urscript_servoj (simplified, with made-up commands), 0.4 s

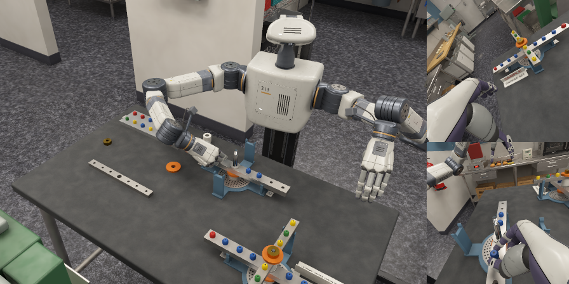R joints 89 44 -84 88 142 -75 -13, 473 -90 83, -66 27 -70, 37 93 0, 5, tips 16 32 125, 16 60 126, 7 45 64, -10 42 57, -22 41 52. L joints 97 64 -59 95 78 -95 27, 557 383 213, 0 0 -100, -100 0 0, 96, tips 15 12 123, 21 -106 124, 4 -106 125, -13 -107 122, -28 -104 102. Torso joints 543. Base. Camera 1465 308 971, -73 -32 -61, -41 91 2
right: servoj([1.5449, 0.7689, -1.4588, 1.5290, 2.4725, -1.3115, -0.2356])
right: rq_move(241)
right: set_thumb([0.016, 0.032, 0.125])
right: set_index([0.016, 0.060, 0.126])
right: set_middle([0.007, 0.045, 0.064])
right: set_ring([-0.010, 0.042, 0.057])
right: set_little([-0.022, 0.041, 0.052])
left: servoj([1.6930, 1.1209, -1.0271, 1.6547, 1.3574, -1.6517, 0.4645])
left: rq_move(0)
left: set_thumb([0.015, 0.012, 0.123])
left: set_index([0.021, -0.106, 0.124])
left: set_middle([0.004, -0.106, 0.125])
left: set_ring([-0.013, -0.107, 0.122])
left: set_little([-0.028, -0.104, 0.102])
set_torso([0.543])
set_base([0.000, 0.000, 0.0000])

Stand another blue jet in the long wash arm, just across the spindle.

right: servoj([1.5390, 0.7649, -1.4577, 1.5184, 2.4714, -1.3140, -0.2440])
right: rq_move(255)
right: set_thumb([0.017, 0.042, 0.122])
right: set_index([0.017, 0.050, 0.123])
right: set_ring([-0.010, 0.042, 0.058])
right: set_little([-0.021, 0.041, 0.053])
set_base([0.000, 0.000, 0.0001])
